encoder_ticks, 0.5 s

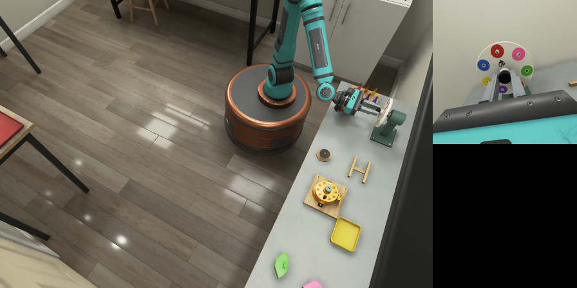R joints 49 -7 134 -59 -57 -132, 572 -342 935, 100 -5 0, -5 -100 -8, 24. Base. Camera 330 -1342 1952, -26 46 -85, 89 45 -3
2605,1971,3577,1373,1403,542,24,0,0,2048

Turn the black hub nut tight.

2605,1970,3576,1368,1408,1358,18,0,0,2048
